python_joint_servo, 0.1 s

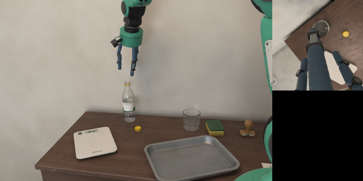R joints 53 18 25 79 -1 38 32, 547 -687 292, 19 -27 -94, -98 -12 -17, 70. Torso joints 143. Camera 237 416 614, 23 -91 -36, -97 -23 -5
arm.servo_j([0.922, 0.315, 0.435, 1.381, -0.016, 0.672, 0.563])
arm.gripper.move(0.070)
torso.move(0.143)

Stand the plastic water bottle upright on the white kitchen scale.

arm.servo_j([0.922, 0.342, 0.448, 1.371, -0.008, 0.631, 0.531])
